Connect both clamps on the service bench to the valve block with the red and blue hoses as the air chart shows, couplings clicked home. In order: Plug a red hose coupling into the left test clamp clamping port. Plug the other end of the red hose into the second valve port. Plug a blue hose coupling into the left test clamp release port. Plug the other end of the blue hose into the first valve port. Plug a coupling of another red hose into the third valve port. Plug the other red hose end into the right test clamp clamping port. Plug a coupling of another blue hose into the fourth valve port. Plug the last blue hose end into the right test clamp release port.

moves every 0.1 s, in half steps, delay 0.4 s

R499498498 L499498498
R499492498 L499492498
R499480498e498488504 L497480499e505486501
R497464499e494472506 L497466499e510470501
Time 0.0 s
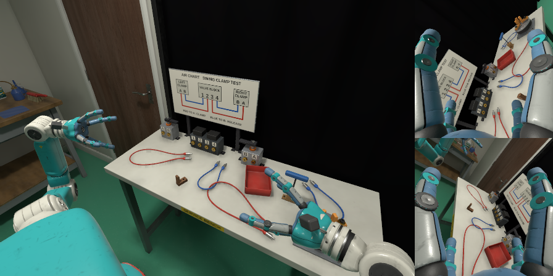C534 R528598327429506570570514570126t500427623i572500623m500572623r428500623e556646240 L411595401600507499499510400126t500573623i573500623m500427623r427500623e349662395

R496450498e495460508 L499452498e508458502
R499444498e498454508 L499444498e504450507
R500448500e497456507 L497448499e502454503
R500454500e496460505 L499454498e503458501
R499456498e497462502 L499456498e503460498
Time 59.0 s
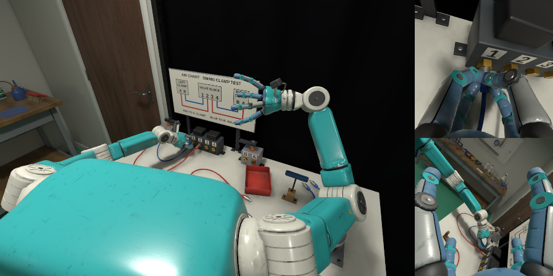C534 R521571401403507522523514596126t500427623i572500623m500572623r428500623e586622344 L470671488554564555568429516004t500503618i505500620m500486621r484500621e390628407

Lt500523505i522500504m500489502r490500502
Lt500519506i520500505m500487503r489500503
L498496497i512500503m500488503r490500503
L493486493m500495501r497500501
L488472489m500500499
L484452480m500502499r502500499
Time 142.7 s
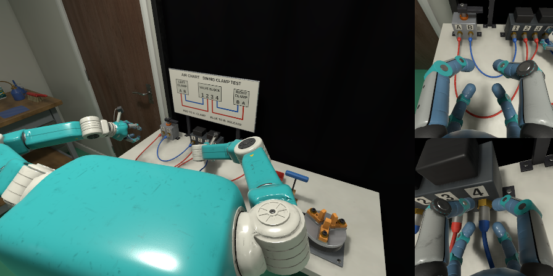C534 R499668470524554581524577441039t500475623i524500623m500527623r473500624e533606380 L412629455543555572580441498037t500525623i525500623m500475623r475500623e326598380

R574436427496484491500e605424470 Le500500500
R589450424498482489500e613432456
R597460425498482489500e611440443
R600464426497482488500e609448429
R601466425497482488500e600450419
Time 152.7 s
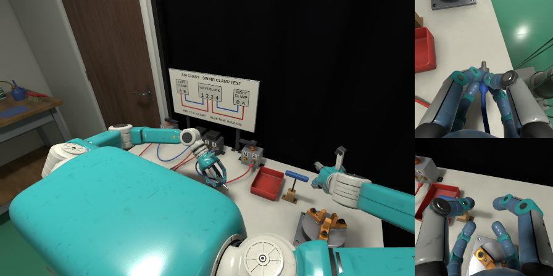C534 R592629378523555580556560443037t500475623i525500623m500525623r475500624e593569270 L509649396559566454493448415004t500502620i506500622m500485621r485500622e404617433

L515504526498450496500
L516506527498448496500m500534472
L518508528498448496500
L518510531500448497500t500476479i464500462m500536469r536500468
L520508532501446498500
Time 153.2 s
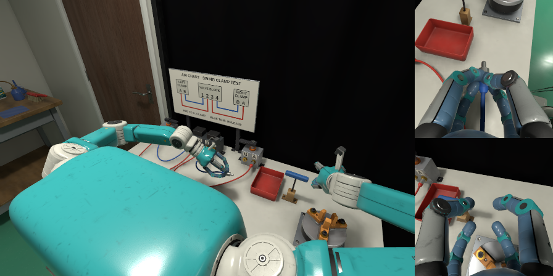C534 R592629378523555580556559443037t500475623i525500623m500525623r475500624e593569270 L513646404577562485529444422004t500502620i506500622m500485621r485500622e402620432

L520508532501446498500t500474475i461500455m500539464r539500462
L520508532500446500500t500471471i460500449m500541458r541500456e553528474
L522514529499448502500t500470469i459500445m500542455r542500453e562482495
L525518529499448502500e573426519
L527526536500448503500e578414516
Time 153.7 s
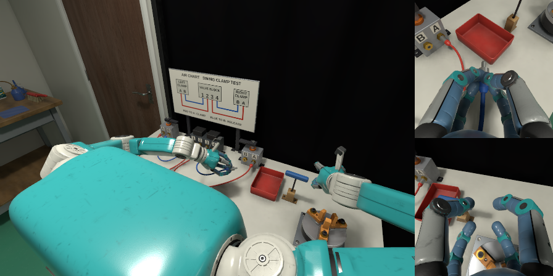C534 R592629378523555580556559443037t500475623i525500623m500525623r475500624e593569270 L518648413577559524560443445004t500502620i506500622m500485621r485500622e411634425

L528538544499448502500e578444495
L531558550499456502500e566476480
L534574555499466502500e560494472
L534568552499478502500e549490476
L531552544497488500500e541482482
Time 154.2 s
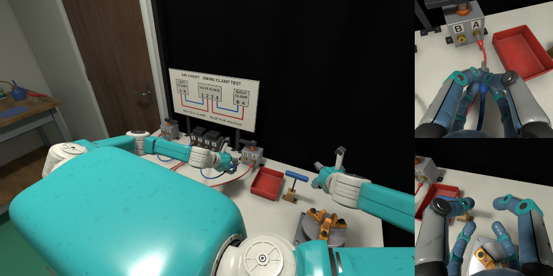C534 R592629378523555580556559443037t500475623i525500623m500525623r475500624e593569270 L523652422560558555578443475004t500502620i505500622m500485621r486500622e426624426

L521530534498494499500e527484489
L513516522e516490493
L505506510t500472472i460500450m500541458r541500457
L500500503t500475478i463500460m500537467r537500465
Lt500478481i465500465m500534472r535500470
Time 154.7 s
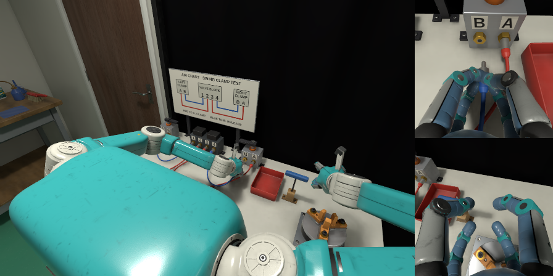C534 R592629378523555580556559443037t500475623i525500623m500525623r475500624e593569270 L532669438542558570582442499004t500502620i505500622m500485621r485500622e442618420

L498496499
hold
L500492506
L502488513503500500500e506484502
L503488515e507476504
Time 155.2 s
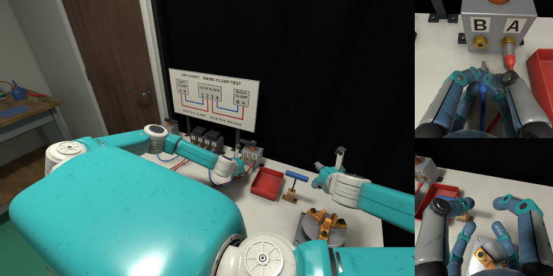C534 R592629378523555580556559443037t500475623i525500623m500525623r475500624e593569270 L533671441542558570582442499004t500502620i506500622m500485621r485500622e443617420

L502488513501500498500e509482502
L502492510e507486501
L502494507e508486499
L502498501
L501498498
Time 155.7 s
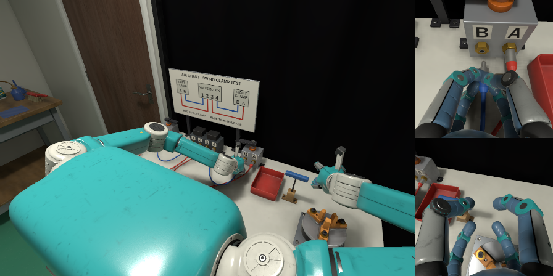C534 R592629378523555580556559443037t500475623i525500623m500525623r475500624e593569270 L534669443542557571581442498004t500502620i506500622m500485621r485500622e444614421

hold
hold
L500496500503500500500
L500496503e506492500
L500498506e506486500
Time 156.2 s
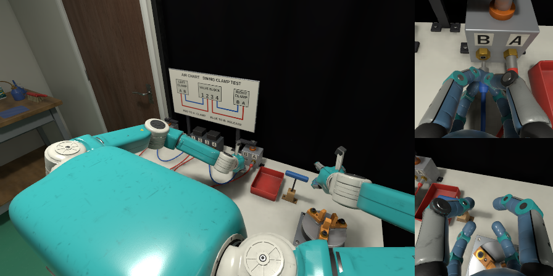C534 R592629378523555580556560443037t500475623i525500623m500525623r475500624e593569270 L534668445542557571581442498004t500502620i506500622m500485621r485500622e445612421

L502496507e507486498
L504496508e508492496
L504498508e504496498
L504498508
L504496511
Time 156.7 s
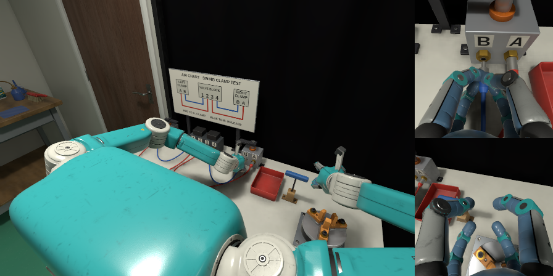C534 R592629378523555580556559443037t500475623i525500623m500525623r475500624e593569270 L535668446542556571581442497004t500502620i506500622m500485621r485500622e446610421

L507496514t500475478i462500459m500537467r538500465
L507498516t500472474i460500452m500540461r541500459
L506498518t500470469i459500445m500542454r542500452
L504498519
L506498524501498498500
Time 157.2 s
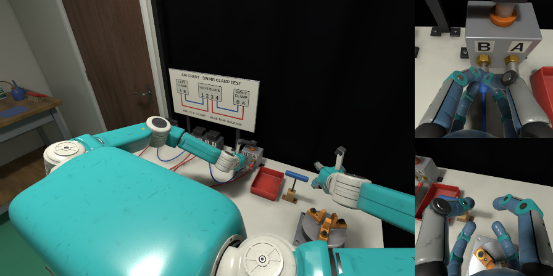C534 R592629377523555580556559443037t500475623i525500623m500525623r475500624e593569270 L536668447543556571581442497004t500502620i506500622m500485621r485500622e447609420

L508498528r542500453
L510498532
L508498531
L508496533i459500446
L510496537
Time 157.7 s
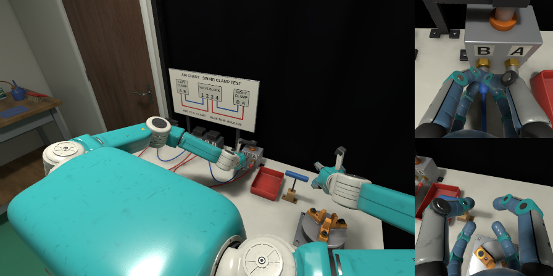C534 R592629377524555580556560443037t500475623i525500623m500525623r475500624e593569270 L537668449543557571581442498004t500502620i505500622m500484621r485500622e448609420

L510498540t500471470
L502502504500500500500
hold
hold
hold
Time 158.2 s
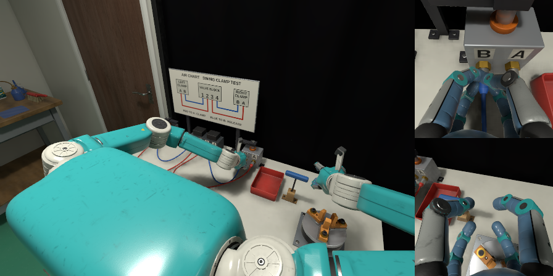C534 R592629377524555580556560443037t500475623i525500623m500525623r475500624e593569270 L537668450543557570581442498004t500502620i506500622m500484621r485500622e448609419

hold
hold
E506500
E527499
E558497
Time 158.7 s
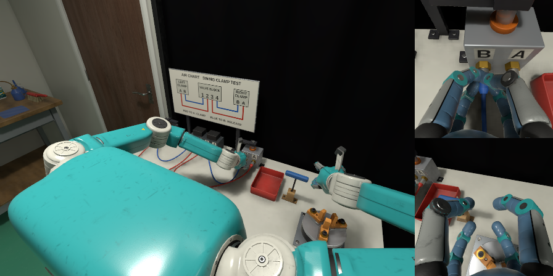C534 R592629377523555580556560443037t500475623i525500623m500525623r475500624e593569270 L537668450543557570581442498004t500502620i506500622m500484621r485500622e448609420

E589495
E607494
E605494
Li460500446 E584495
hold
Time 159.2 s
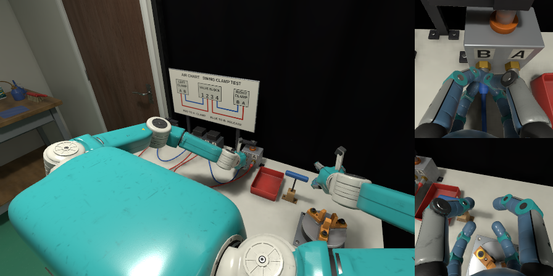C534 R592629377523555580556560443037t500475623i525500623m500525623r475500624e593569270 L537668450543557570581442498004t500502620i506500622m500484621r485500622e448609420

Lt500472469i461500446
hold
Li462500447
Lt500473469
Li463500448
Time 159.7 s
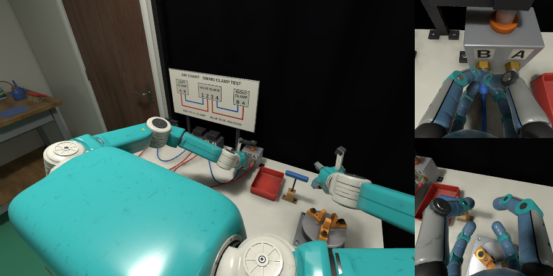C534 R592629377523555580556560443037t500475623i525500623m500525623r475500624e593569270 L537668450543557570581442498004t500502620i506500622m500484621r485500622e448609420

Lt500474469
Lt500482481i472500471m500533474r534500473
L502498499t500498495i496500497m500509495r510500495
Lt500505499i507500503m500499500r499500500
L500496500t500506500i508500504m500497500r497500500
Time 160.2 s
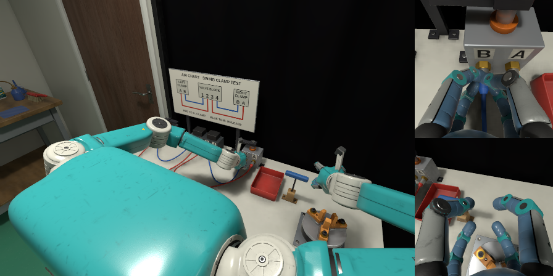C534 R592629377523555580556560443037t500475623i525500623m500525623r475500624e593569270 L537668450543557570581442498004t500502619i506500621m500484621r485500622e448609420

Lt500506500i508500503m500497500r497500500
Lt500508501i509500501m500496500r495500500
L499496496t500518504i517500501m500485501r485500501
L495482489t500526505i523500501m500476501r475500500
L489464482m500482501r482500501
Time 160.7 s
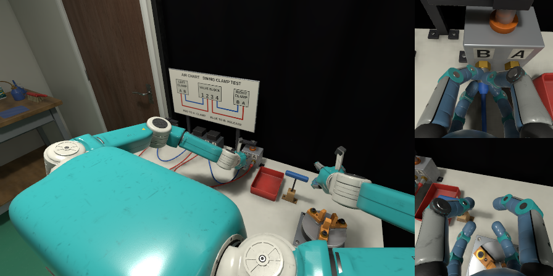C534 R592629378523555580556560443037t500475623i525500623m500525623r475500624e593569270 L537668450543557570581442498012t500507617i512500623m500481622r483500622e448609420

L483446475t500513502i512500500m500492500r492500500
L475432467498496501500i505500499m500501500r501500500
L462422458495488503500i501500499m500503500
L451426457491478506500
L443452463486466510500
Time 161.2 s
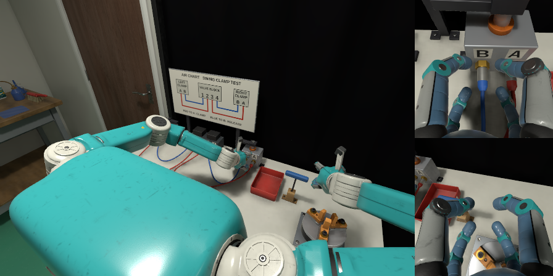C534 R592629378523555580556560443037t500475623i525500623m500525623r475500624e593569270 L536665448543557570581442498055t500531622i533500625m500463623r463500623e446607421

L438478471482456511500
L441494474480454509500e511496493
L442500476479454506500i499500499
L443500480480452503500
L443500482480452503500i499500500
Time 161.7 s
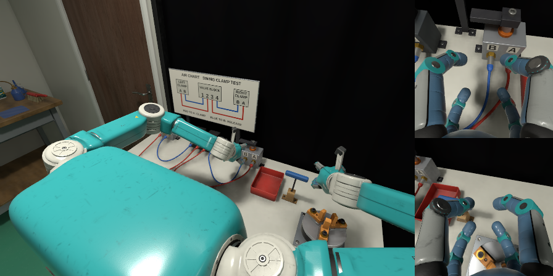C534 R592629378523555580556560443037t500475623i525500623m500525623r475500624e593569270 L523649437526565572582446519059t500536623i537500624m500464623r464500623e444596424

L445498481480454503500e491490506
L443498482480454501500e488470509
L445496479479454497500e486462510
L445494479480454495500e477464514
L445496481480454495500e474472517
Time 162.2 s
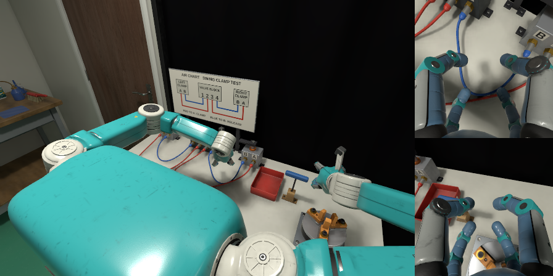C534 R592629378523555580556559443037t500475623i525500623m500525623r475500624e593569270 L507649431495578562565456562059t500536623i536500623m500464623r464500623e443596425

L445496481480454493500e463484516
L446494483481454491500
L443498482483454490500
L443496482485454490500
L443496480486454487500
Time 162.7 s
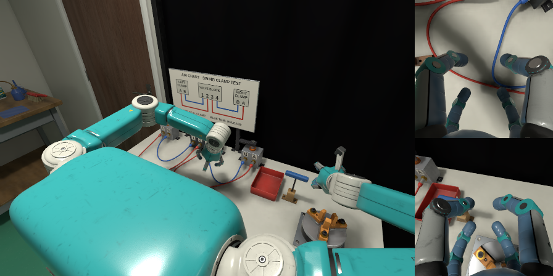C534 R592629378523555580556559443037t500475623i525500623m500525623r475500624e593569270 L492649425477589540530467589059t500536623i536500623m500464623r464500623e436588429

L439496481488454485500
L435498480488454485500
L432500477490454484500
L432508477492458486500
L441524478493466487500
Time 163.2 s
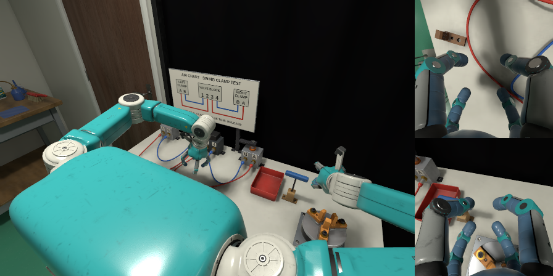C534 R592629378523555580556560443037t500475623i525500623m500525623r475500624e593569270 L477650419477596517486479597059t500536623i535500623m500464623r464500623e418591435

L454536483496474491500
L473538491498484494500e465532499
L491532496e485532498
L499516498e498518499
L500502500
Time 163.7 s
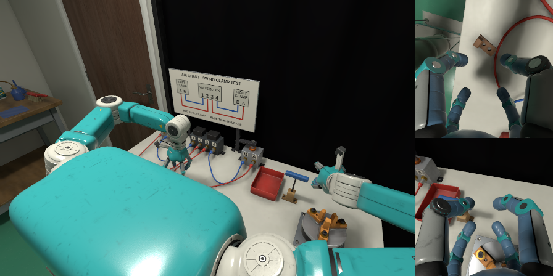C534 R592629378523555580556560443037t500475623i525500623m500525623r475500624e593569270 L461654413488599503450491586059t500536623i535500623m500464623r464500623e398595436

hold
hold
L490508503t500495501i495500500m500506500r506500500
L481522507500502500500t500489501m500511500r511500500
L479536508i495500500r510500500
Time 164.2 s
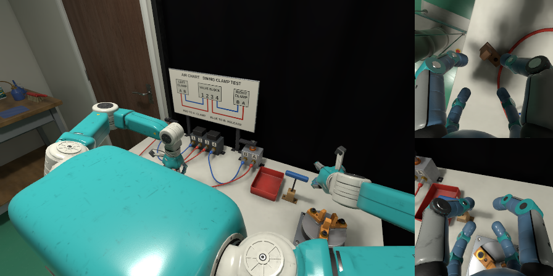C534 R592629378523555580556560443037t500475623i525500623m500525623r475500624e593569270 L459660413490599502446492584059t500536623i535500623m500464623r464500623e396599436

L483544507t500494500i495500500m500505500r505500500
L491544504i495500500m500503500r503500500
L496538501t500498500i498500500
L499526498t500499500i497500500
L499516498
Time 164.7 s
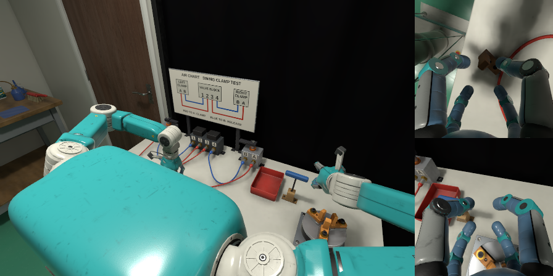C534 R592629378523555580556559443037t500475623i525500623m500525623r475500624e593569270 L456664414489599502446493584042t500528624i531500623m500472623r472500623e393601435

L500506500
hold
L499498498i499500500
hold
Lt500495500i496500500m500504500r504500500
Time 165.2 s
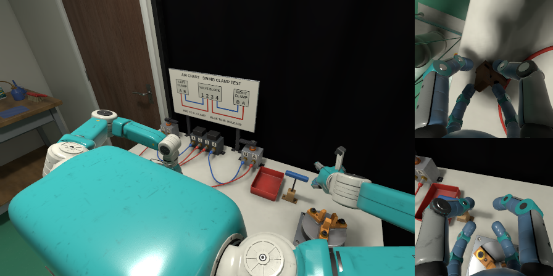C534 R592629378523555580556559443037t500475623i525500623m500525623r475500624e593569270 L455674415489599502446492584037t500525623i526500623m500474623r475500623e392606435

Lt500494500i495500500m500505500r505500500
L499496498499502498500t500494500i495500500r505500500
Lt500494500i494500500m500505500r505500500
L498498501t500494500i495500500m500505500r505500500
Lt500494500i494500500m500505500r505500500
Lt500494500i494500500m500505500r505500500
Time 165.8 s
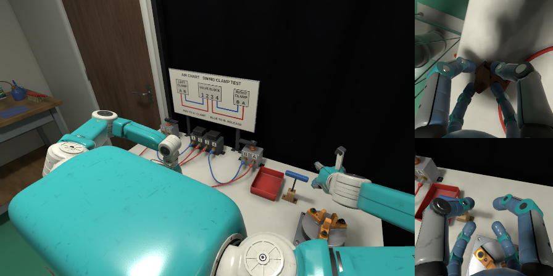C534 R592629378523555580556559443037t500475623i525500623m500525623r475500624e593569270 L455674414490599502447493584028t500519624i522500623m500478623r479500623e391607435

Lt500494500i494500500m500505500r505500500
Lt500494500i494500500m500505500r505500500
Lt500499499i494500499m500501499r506500499
Li499500499m500500499r506500500
Lr505500500
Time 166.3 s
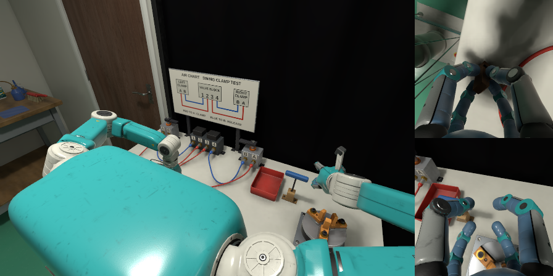C534 R592629378523555580556559443037t500475623i525500623m500525623r475500624e593569270 L455674415490600502447493585014t500511624i514500624m500484624r485500623e391607434

Lt500496499i495500498m500504499r502500499
Lt500492497i488500495m500511496r507500495
Lt500490495i484500492m500514493r511500492
Lr511500493
Li486500493
L499496498i487500493m500513494
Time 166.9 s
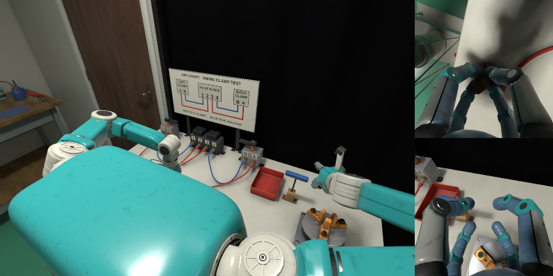C534 R592629378523555580556559443037t500475623i525500623m500525623r475500624e593569270 L455674415490600502447493585014t500511624i513500624m500484623r490500624e391606434

L499490498
L500482500
L501472502
L504466507500498500500
L514472521500494500500
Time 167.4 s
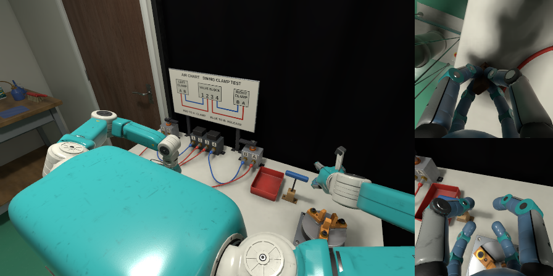C534 R592629378523555580556559443037t500475623i525500623m500525623r475500624e593569270 L455674415490599502447493585011t500509623i511500623m500485623r491500622e391606435

L522484538500490500500
L528492544500488500500
L529498546500488500500
L525506541500488500500
L521514534502490499500
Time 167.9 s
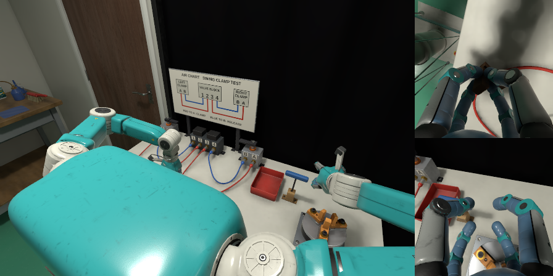C534 R592629377523555580556560443037t500475623i525500623m500525623r475500624e593569270 L456668417490600502445493584011t500509623i511500623m500485623r491500622e391603435

L513522519
L504526507e508508500
L500520500
L499510498
L498506499i486500493m501514493r511500494
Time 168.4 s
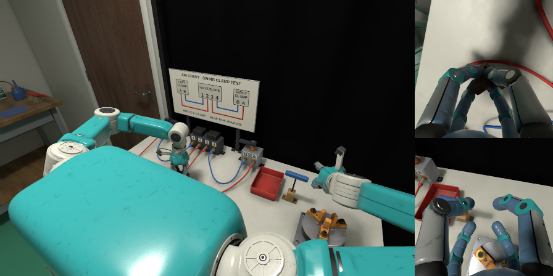C534 R592629378523555580556559443037t500475623i525500623m500525623r475500624e593569270 L463670429490599501437493577011t500509623i511500623m500485623r491500622e397605435

Lt500490495i484499492m501516492r513499493
Lt500489494i483499490m501517491r514499492
Lt500490495i484499491m501515492r513499493
Lt500494497i490500495m501510496r508500496
Lt500498499i497500499m500503499r503500499
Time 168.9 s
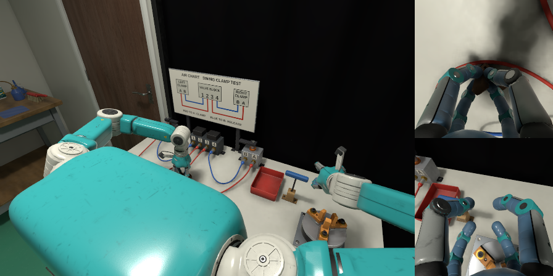C534 R592629377523555580556560443037t500475623i525500623m500525623r475500624e593569270 L464673429491600501437493577011t500509623i511500623m500485623r491500622e397606435

Lt500501500i501500500m500499500r499500500
Lt500502500i502500500m500498500r498500500
Lt500503500i503500500m500497500r497500500
Lt500504500i504500500m500496500r496500500
Lt500512499i512500499m500489499r488500500
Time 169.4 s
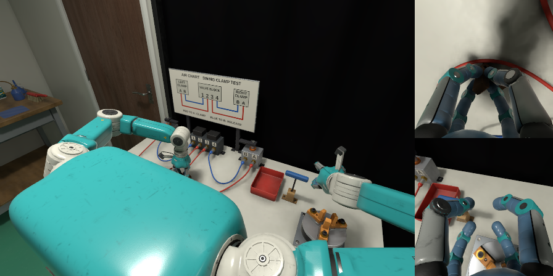C534 R592629378523555580556559443037t500475623i525500623m500525623r475500624e593569270 L463674429490600501437493577014t500511624i513500624m500484624r489500623e397606435

Lt500520499i518500499m500481499r480500500
Lt500520500i519500500m500482500r479500501
Li514500500m500489500r485500500
Lt500506500m500496500
hold
hold
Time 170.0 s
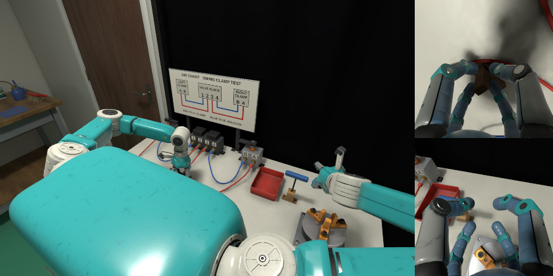C534 R592629378523555580556559443037t500475623i525500623m500525623r475500624e593569270 L463674429490599501437493577042t500526623i525500623m500471623r476500623e397606435

hold
L499496498
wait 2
L500496500
L500494500
L499490498
L499484498
L500476500
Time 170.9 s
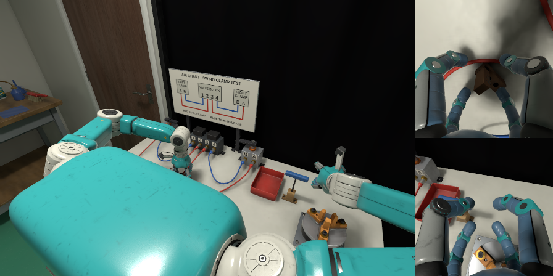C534 R592629378523555580556559443037t500475623i525500623m500525623r475500624e593569270 L463674429490599501437493577058t500536623i536500623m500464623r465500623e397606435

L502468499
L504460499
L506456498
L508460498
L508466498
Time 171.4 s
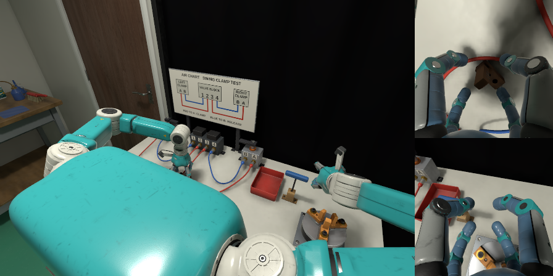C534 R592629378523555580556559443037t500475623i525500623m500525623r475500624e593569270 L464671429490600501437493577058t500536623i536500623m500464623r465500623e397604436

L508474498
L506482498
L504490499
hold
hold
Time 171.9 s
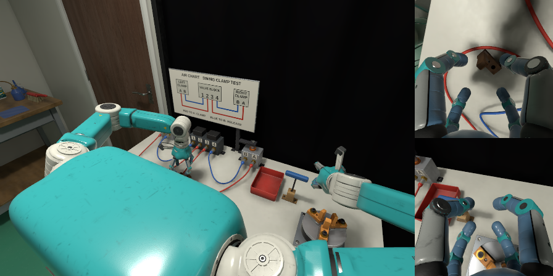C534 R592629378523555580556559443037t500475623i525500623m500525623r475500624e593569270 L466661429490600501436493577058t500536623i536500623m500464623r465500623e399599436

hold
L499482496t500492500i491500500m500508500r508500500
L498464494t500498500i496500500m500503500r503500500
L493444487t500494498i490500497m500509498r509500498
L486434479501502502500t500495500i495500500m500505500r504500500
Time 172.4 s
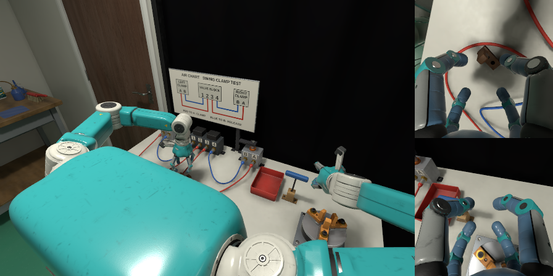C534 R592629378523555580556559443037t500475623i525500623m500525623r475500624e593569270 L467659429490600501436493577058t500536623i536500623m500464623r465500623e399599436

L479434475502512506500t500496500
L472442480503526510500t500497501i498500501m500503501r502500501
L477458498504538514500t500499500i497500500m500502500r502500500
L485474514504544515500t500494498i491500497m500509497r509500497
L491484521507548517500t500498499i498500499m500502499r502500499e514474498
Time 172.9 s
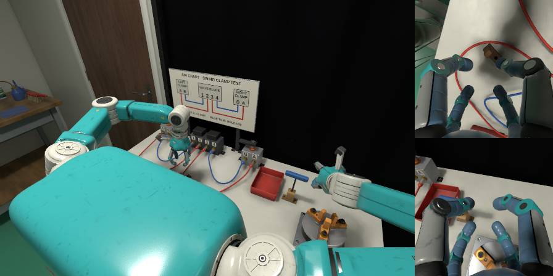C534 R592629378523555580556559443037t500475623i525500623m500525623r475500624e593569270 L465647426489599502438492578043t500528622i527500622m500472622r472500622e398593436

L492486523508548516500t500495499i493500498m500508498r507500498e514460496
L490486523512548515500t500500501i500500501m500500501r500500501e512470497
L490486525514546513500t500496499i494500498m500506498r506500498
L490490525514546513500t500503501i505500502m500495502r496500502
L492490525513548511500
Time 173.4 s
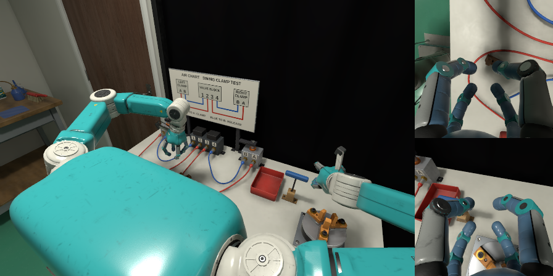C534 R592630378523555580556559443037t500475623i525500623m500525623r475500624e593569270 L460639428478597511473483595033t500524622i522500622m500477621r477500621e399586436

L492490525515548510500
L490490525517548508500
L490490525518546506500m500499500
L491490527518546506500
L491490527518548506500
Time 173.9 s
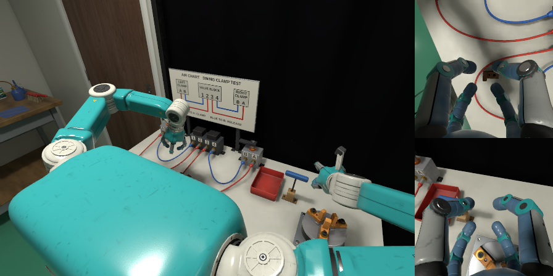C534 R592629378523555580556560443037t500475623i525500623m500525623r475500624e593569270 L457636436476590535523470593036t500525623i524500623m500476623r476500623e399580435

L491490527519548503500
L491490527518548499500
L489490528518546499500
L489490528520546497500
L491492527519546495500
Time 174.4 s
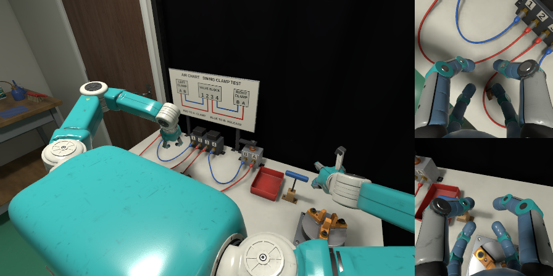C534 R592629378523555580556560443037t500475623i525500623m500525623r475500624e593568270 L455633445491581557561459568037t500525623i525500623m500475623r475500623e391578434

L491492527519548495500
L491490529519548493500
L489490530516546492500
L489490530516546490500
L491490527516542490500
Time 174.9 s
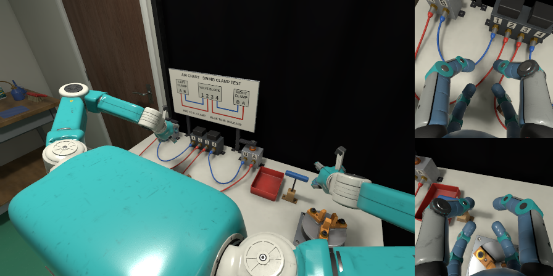C534 R592629378523555580556560443037t500475623i525500623m500525623r475500624e593568270 L453631452517572568581451532037t500525623i525500623m500475623r475500623e376578430

L492492525513538488500
L495494520510532489500
L496494516506524492500
L498494507503514497500
hold
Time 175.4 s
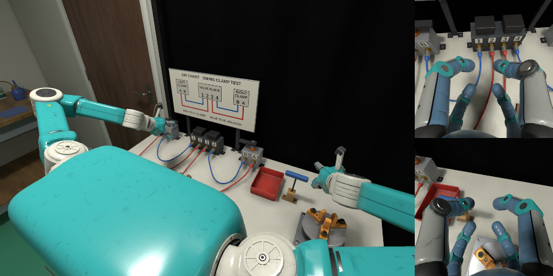C534 R592629378523555580556560443037t500475623i525500623m500525623r475500624e593568270 L452630461552558563581443486037t500525623i525500623m500475623r475500623e354577418

hold
hold
hold
hold
hold
